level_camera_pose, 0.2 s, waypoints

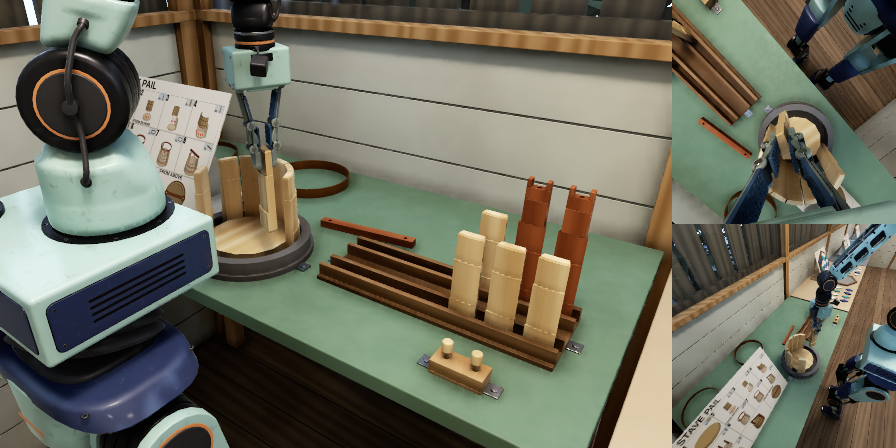R -128 317 894, 1 100 0, -90 1 -44, 14. Base. Camera 545, 0 45 89, 100 1 0
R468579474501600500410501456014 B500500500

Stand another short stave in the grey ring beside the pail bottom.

R453580477500600500407500464001
